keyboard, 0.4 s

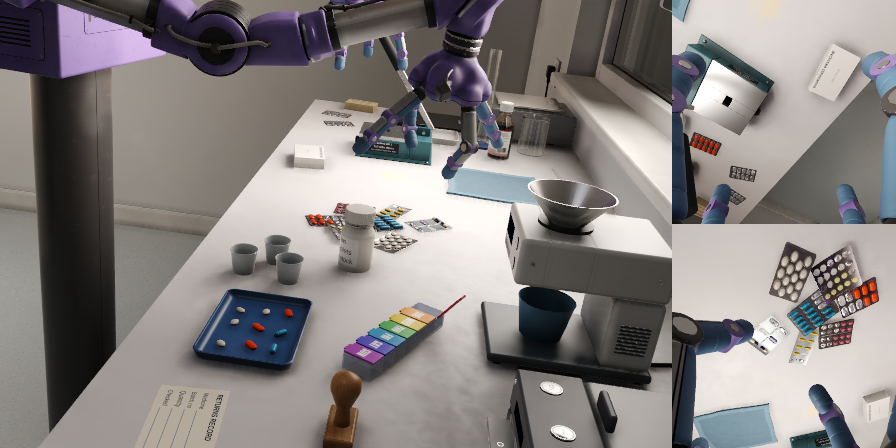R 192 331 1214, -11 98 14, -49 -17 86, 90, tips 0 -55 179, 146 0 157, 0 55 178, -146 0 157. L 65 247 1670, 0 100 0, -31 0 -95, 195, tips 0 110 179, 110 0 179, 0 -110 179, -110 0 179. Camera 478, 3 36 93, 100 -9 0

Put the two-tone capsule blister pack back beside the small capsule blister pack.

esc
